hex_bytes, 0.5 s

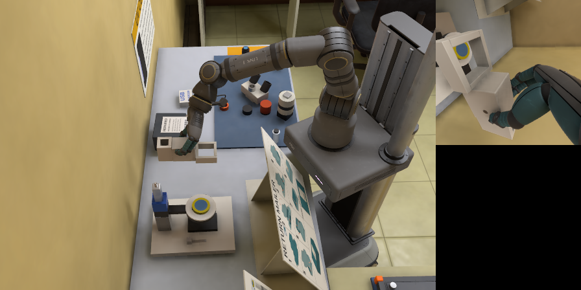R -129 941 796, -61 79 -3, 6 1 -100, 38, tips 14 12 104, 18 62 105, 3 63 105. Base. Camera 1225, -2 76 64, 100 3 0

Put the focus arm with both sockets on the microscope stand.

687C0F7E47F1809809B667E77F480C800800800800800800800800800
